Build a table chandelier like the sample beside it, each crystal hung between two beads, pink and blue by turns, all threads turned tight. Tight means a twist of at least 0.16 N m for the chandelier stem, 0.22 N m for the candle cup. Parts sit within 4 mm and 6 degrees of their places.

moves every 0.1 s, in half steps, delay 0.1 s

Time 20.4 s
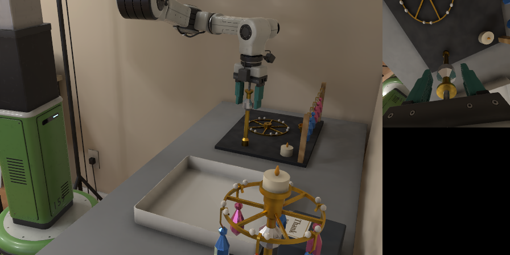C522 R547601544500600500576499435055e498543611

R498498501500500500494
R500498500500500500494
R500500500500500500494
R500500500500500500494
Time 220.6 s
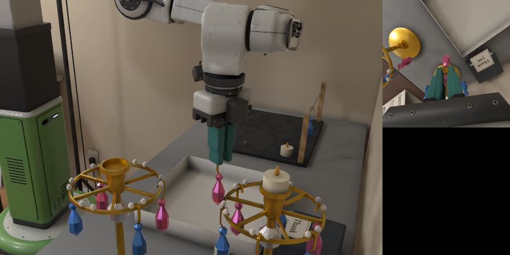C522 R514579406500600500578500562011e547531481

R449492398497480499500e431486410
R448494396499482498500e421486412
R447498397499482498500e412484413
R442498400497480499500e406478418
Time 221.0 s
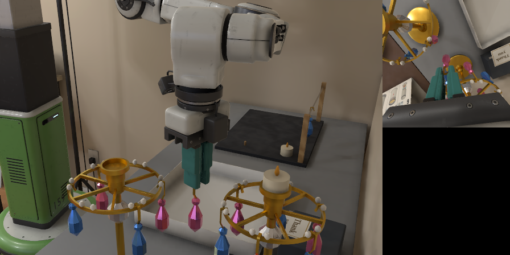C522 R503578384500600501569500573011e532528461

R431498410497480499500
R416496428497480499500
R402500451498478501500
R391500476500480500500
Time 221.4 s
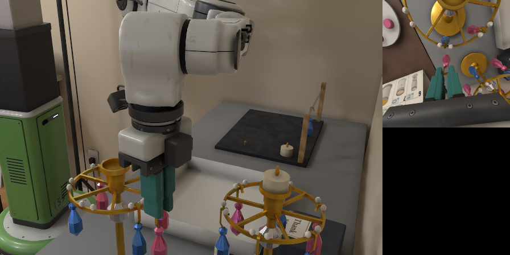C522 R488578365500600500557500582011e511524445

R389500500500480500500
R406500525499480498500e483506494
R429500541498480501500e508510502
R461500532e515506505
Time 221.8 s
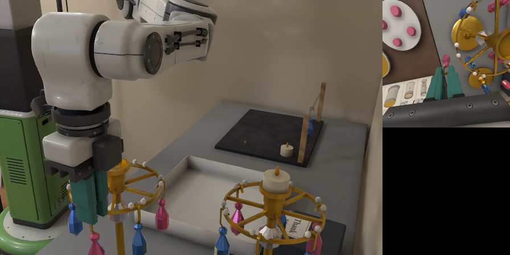C522 R466578364501600500544500590011e500525440

R486500513501494502500
hold
hold
R506498510500502500500
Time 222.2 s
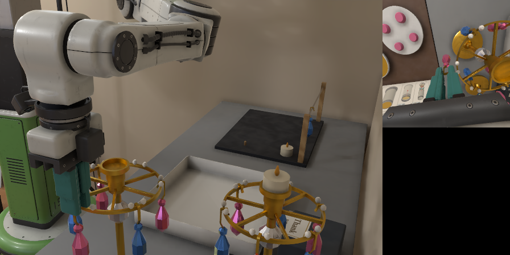C522 R461578368500600500538500592011e501526440

R510500522500504500500
R512500528500504500500
R510502524502504499500
R505508516
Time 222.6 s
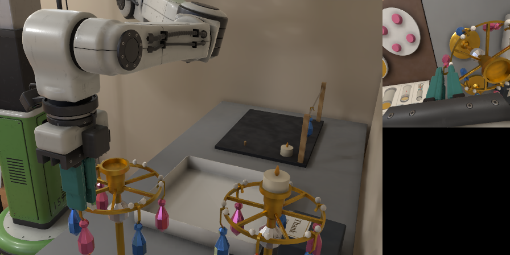C522 R463578372500600500540500592011e506527442

R501516506
R501520502
R500520500
hold
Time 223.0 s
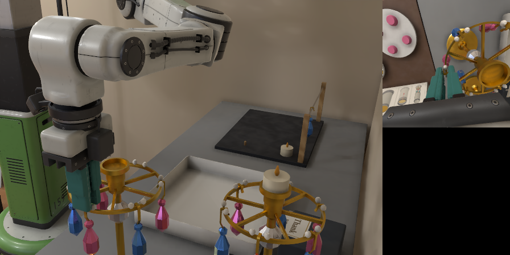C522 R463581374500600501541499591011e507529443

hold
hold
R500500500498500501515
hold
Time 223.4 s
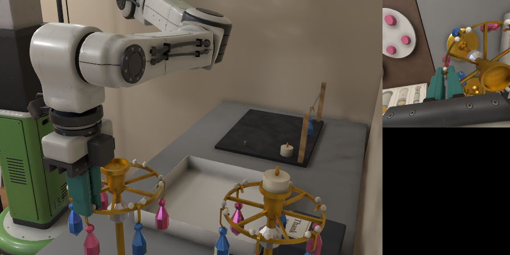C522 R463583374500600500541500591011e507530443

hold
hold
hold
hold
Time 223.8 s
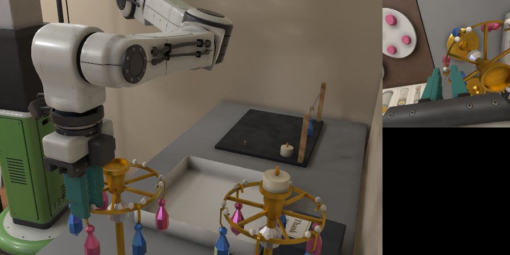C522 R463583374500600500541500591026e507530444

R500482500
R500450500
R512428497499500498516
R532428491e510452501
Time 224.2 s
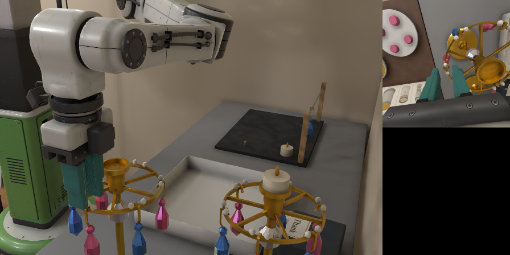C522 R464576374500600500541500591026e508528443

R562446483500500496500
R590472475498500492500
R605492485497500490500
R607500512497500490500
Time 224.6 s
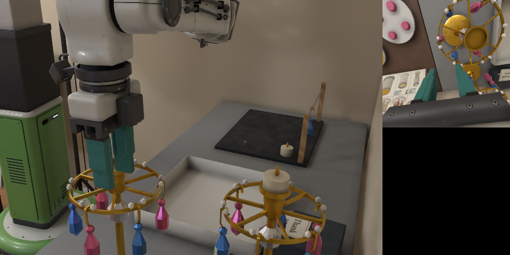C522 R478567370504600498541500591042e510520444

R593500545497500490500e579500551
R577500576495500491500e593500568
R561502592495500491500e590506575
R553508599497500490500e584508581
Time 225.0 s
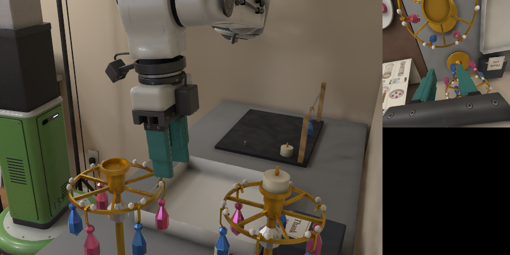C522 R497567381511599495541500591042e526519454

R550510601498500492500
R551514602498500492500
R550518601498500492500
R549522599498500492500e554512589
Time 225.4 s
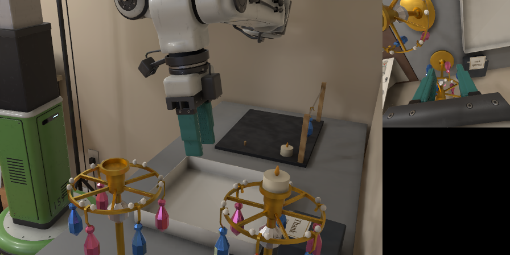C522 R507570402517598492541500591042e542522472

R549522599498500492500e550508594
R551522600498500492500e543510598
R551522600498500492500e540510604
R550522598499500494500e531512605
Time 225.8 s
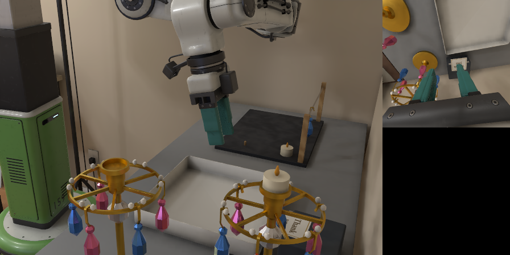C522 R518575423523597489542500591042e553525492

R550524598498500492500e524514609
R551524595498500492500e519510616
R552526597498500492500e512506620
R552524597498500492500e504506625
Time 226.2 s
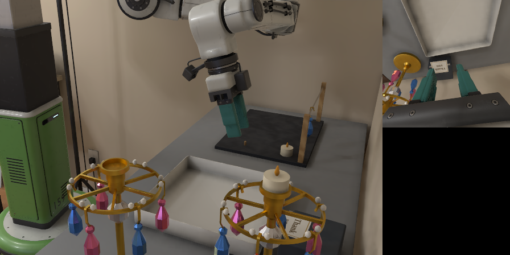C522 R529580444528595487542500591042e559527516

R550524598498500492500e494506629
R550522598498498492500e484500632
R550524598496498493500
R550522598496500493500
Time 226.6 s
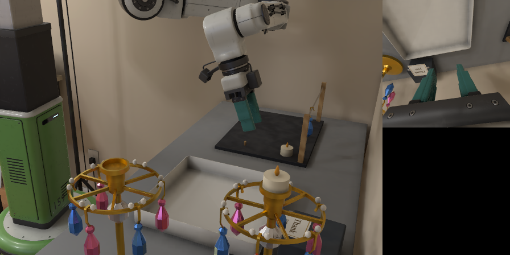C522 R540585464534593485541500591042e557528544

R549522596498500492500e451496635
R549522596498500492500e438500631
R550524598498500492500e418526633
R550524598495500491500e404528625
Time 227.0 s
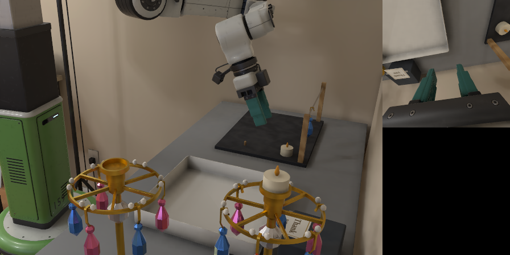C522 R550590485539590482542500591042e547529572

R552524597495500491500
R552522597498500492500
R550522598498500492500e398508583
R550522598498500492500e393522574
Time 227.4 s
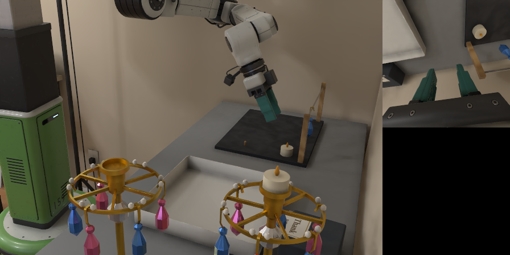C522 R561595505544588480542500591042e526532596

R550524598495500491500e398512560
R550524598495500491500
R550522598497500490500
R550522598498500492500
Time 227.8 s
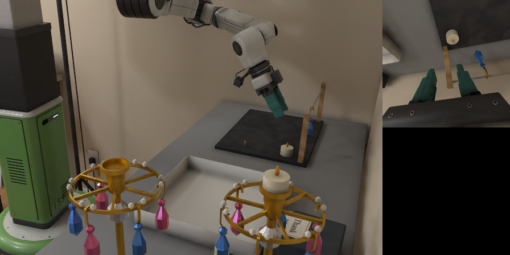C522 R572600526549584477542500591042e505534610

R556528588496500493500
R568536569495498491500e489504504
R578548535497498490500
R581558497498500492500
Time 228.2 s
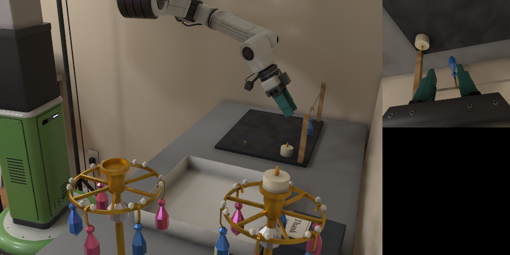C522 R585607543554580475541500591042e497533613

R563548477497500495500
R531526482498500497500
hold
hold
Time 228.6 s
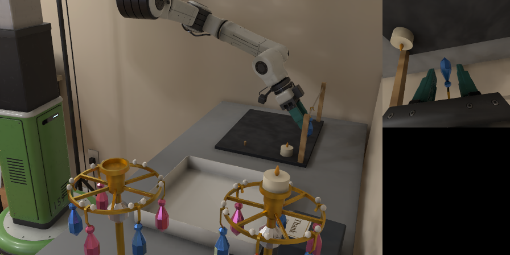C522 R595615541557578474542500591042e505540608

hold
R507508496
R514518492
R516524491
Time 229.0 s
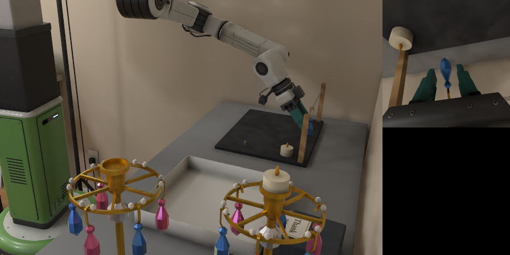C522 R596616540557578474542500591042e505541608

R514522492
R509512495
hold
R499500498
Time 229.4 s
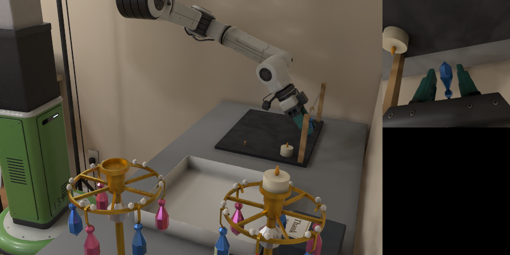C522 R599620539557578474542500591042e508544606

R499500498500500500494
hold
hold
hold
R500500500500500500494
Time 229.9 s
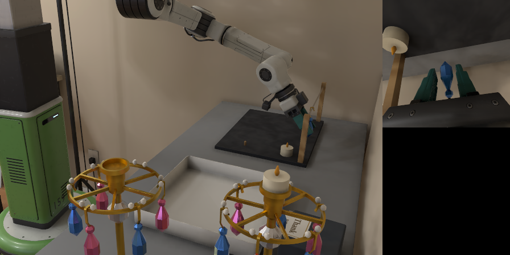C522 R599620539557578474542500591036e508544606

R500500500500500500494
R500500500500500500494
R500498500500500500494
R498498501500500500494
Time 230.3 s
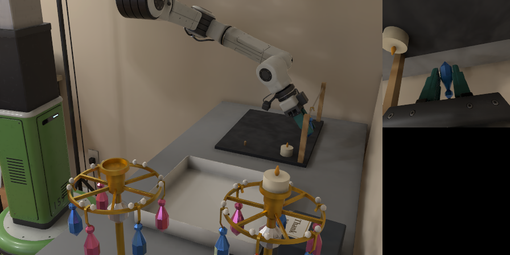C522 R599620539557578474542500591024e508544606

R498498501500500500494
R500500500
R500500500500500500494
R499498498
R499492498
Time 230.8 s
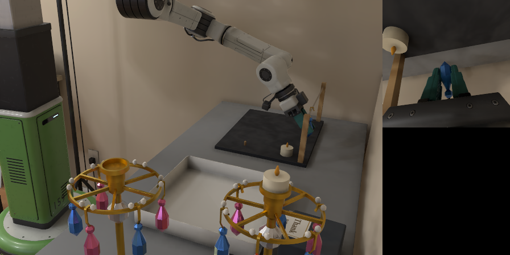C522 R599620539557578474542500591023e508544606

R500484500
R501480502e503478505
R500482500e505478504
R500488500e503490501
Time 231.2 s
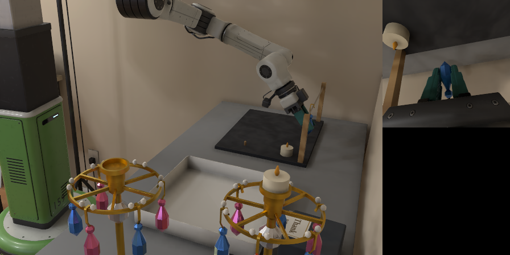C522 R599617539557578474542500591023e508542606

hold
hold
hold
R476490510
R449482516500502500500
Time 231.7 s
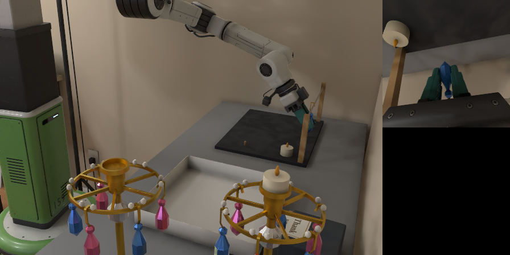C522 R599616539557578474542500591023e508541606

R430476495500510500500
R422476458500520500500
R421480428501526502500
R424486413501530502500e509490499
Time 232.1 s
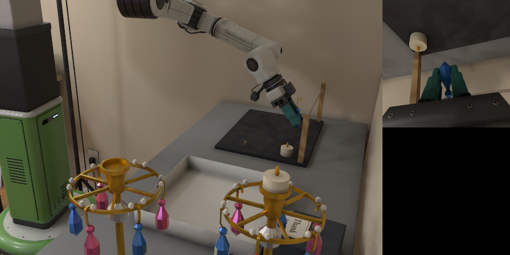C522 R586612537555578470548500588023e500538611

R425488407500532500500e518494494
R425490407500532500500
R425490407498532501500
R426490409498532501500
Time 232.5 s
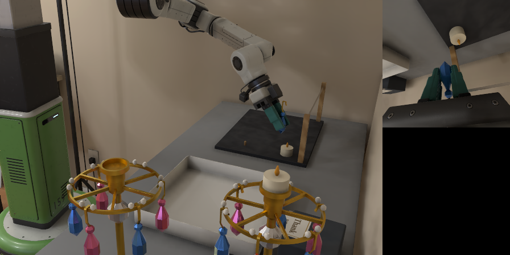C522 R570609518547578459566499575023e502538610

R424490410500532500500
R423490408500530500500
R423490408500530500500
R424490410500532500500e559518459
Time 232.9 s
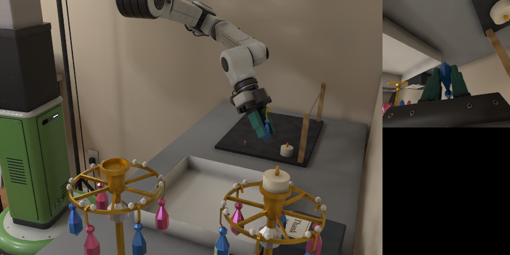C522 R554607499537578449581500558023e509542606

R424488410500532500500
R424488410500532500500
R423490411500530500500
R423490411501530502500
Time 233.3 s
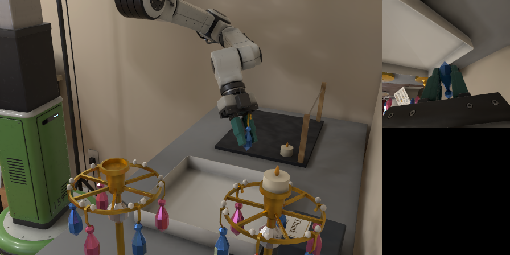C522 R538605479524578442593499538023e522547595

R423490411498530501500
R425490412498532501500
R424490413500532500500
R424488413500532500500
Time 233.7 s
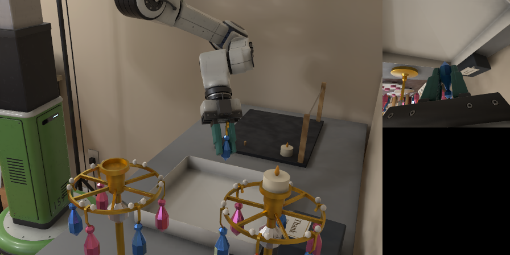C522 R522603461510578438599500516023e535554578

R423490411500530500500e549520378
R424490413500530500500e542514374
R424490413500530500500e532512372
R422488414498532501500e523508373
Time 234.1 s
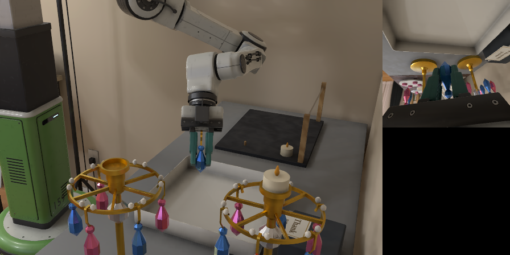C522 R506601442496578438600500494023e546559552

R422488414498532501500e513504372
R425490414500530500500e507498373
R430490411499530498500e498492374
R436492415497528499500e492490387
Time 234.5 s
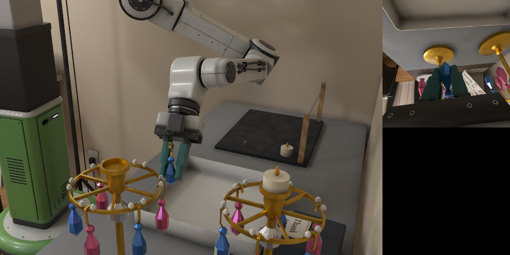C522 R489599424482578441596500471023e550559524

R459496445498518501500
R486498480
hold
hold
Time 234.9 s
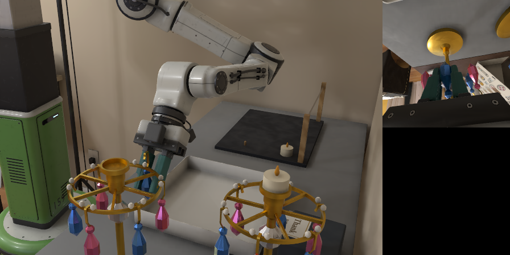C522 R481598412474578443591500458023e549558508

hold
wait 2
R499500503
hold
hold
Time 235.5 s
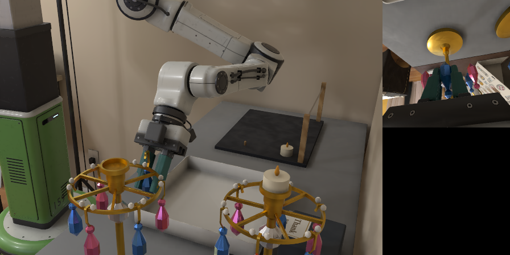C522 R481598412474578443591500458023e549558509

hold
R495500491
R491500480
R488498475
R489500477
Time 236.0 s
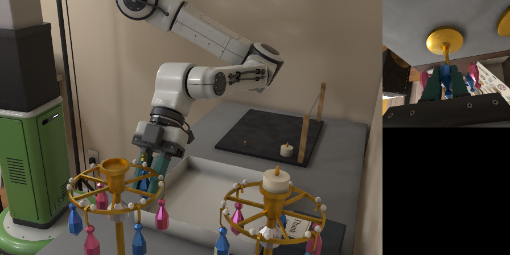C522 R479598409474578443591500458023e548558505

R492506486
R497512495
R500516500
R500516500
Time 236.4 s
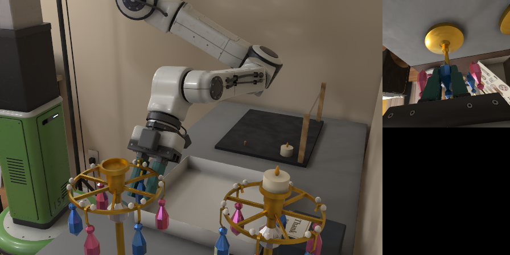C522 R478600407474578443591500459023e547559503

R500510500
hold
R498500501
hold
